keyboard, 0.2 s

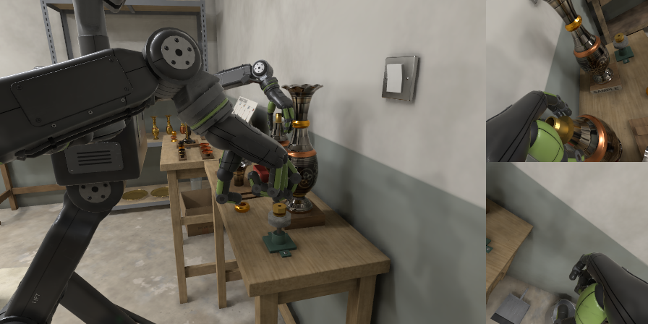R 16 189 397, 0 100 0, 100 0 7, 26, tips 17 18 106, 16 76 108, 6 44 74, -10 40 66, -21 39 59. L 125 206 1060, -1 100 0, -65 -1 76, 57, tips 17 -10 124, 24 -81 125, 6 -83 125, -10 -42 58, -22 -41 52. Base. Camera 429, -1 30 96, 100 2 0

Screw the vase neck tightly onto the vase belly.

R> a1 x1 L> a1 q20 z3 thumb 0 -3 0 ring 1 1 0 little 0 1 2
